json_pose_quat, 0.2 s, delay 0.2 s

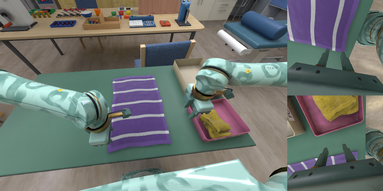R 351 -242 901, -1 -1 -100, -100 5 1, 46. L 307 101 884, 1 1 -100, -100 5 -1, 37. Base. Head -9 53. Camera 162 -12 1309, 59 -9 -80, -16 -99 0
{"right": {"position": [0.351, -0.242, 0.901], "rotation": [0.006, 0.689, -0.725, 0.002], "gripper": 0.046}, "left": {"position": [0.307, 0.101, 0.884], "rotation": [0.006, -0.690, 0.724, 0.002], "gripper": 0.037}, "base": [0.000, 0.000, 0.000], "head": [-0.156, 0.925]}

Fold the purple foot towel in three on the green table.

{"right": {"position": [0.316, -0.161, 0.890], "rotation": [0.000, 0.685, -0.728, 0.000], "gripper": 0.038}, "left": {"rotation": [0.005, -0.690, 0.724, 0.001]}}
